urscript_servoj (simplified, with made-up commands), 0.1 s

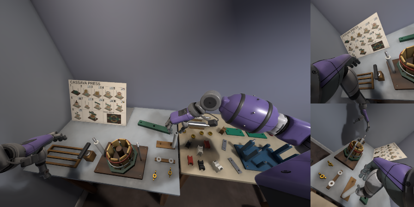R joints 46 67 -37 117 87 -59 -32, 399 -212 168, 1 0 -100, 41 91 1, 31, tips 15 24 125, 24 70 126, 7 69 126, -10 40 66. L joints 115 82 -114 133 43 -57 67, 410 280 202, 0 0 -100, -100 0 0, 96, tips 15 24 116, 21 -118 116, 4 -118 118, -13 -119 114. Torso joints 485. Base. Camera 138 -25 606, 73 -22 -65, -29 -96 0
right: servoj([0.7947, 1.1693, -0.6433, 2.0403, 1.5113, -1.0339, -0.5588])
right: rq_move(173)
right: set_thumb([0.015, 0.024, 0.125])
right: set_index([0.024, 0.070, 0.126])
right: set_middle([0.007, 0.069, 0.126])
right: set_ring([-0.010, 0.040, 0.066])
left: servoj([2.0006, 1.4352, -1.9861, 2.3278, 0.7567, -0.9998, 1.1645])
left: rq_move(0)
left: set_thumb([0.015, 0.024, 0.116])
left: set_index([0.021, -0.118, 0.116])
left: set_middle([0.004, -0.118, 0.118])
left: set_ring([-0.013, -0.119, 0.114])
set_torso([0.485])
set_base([0.000, 0.000, 0.0000])

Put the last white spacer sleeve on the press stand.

right: servoj([0.7866, 1.1809, -0.6390, 2.0343, 1.5247, -1.0298, -0.5752])
left: servoj([2.0008, 1.4346, -1.9860, 2.3283, 0.7563, -1.0013, 1.1648])
left: set_thumb([0.014, 0.024, 0.116])
left: set_index([0.021, -0.117, 0.117])
